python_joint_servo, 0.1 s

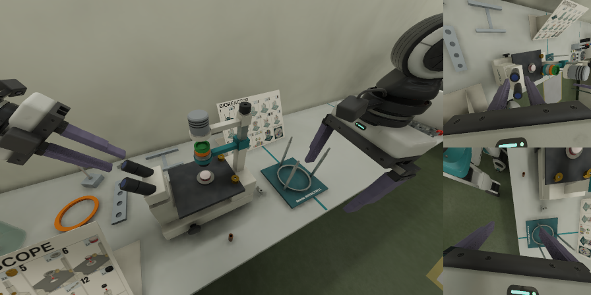R joints 103 58 -81 119 106 -104 -38, 370 -240 1077, 0 0 -100, 98 21 0, 126. L joints 117 89 -99 120 118 -75 58, 396 284 1093, 26 -51 -82, 36 -73 58, 41. Torso joints 388. Base. Head 2 42. Camera 153 3 1364, 74 3 -67, 4 -100 0
right.servo_j([1.799, 1.006, -1.407, 2.085, 1.856, -1.817, -0.660])
right.gripper.move(0.126)
left.servo_j([2.043, 1.556, -1.722, 2.088, 2.053, -1.315, 1.020])
left.gripper.move(0.041)
torso.move(0.388)
base.move(0.000, 0.000, 0.000)
head.move(0.038, 0.735)

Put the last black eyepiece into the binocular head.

left.servo_j([2.099, 1.551, -1.632, 2.075, 2.116, -1.431, 1.075])
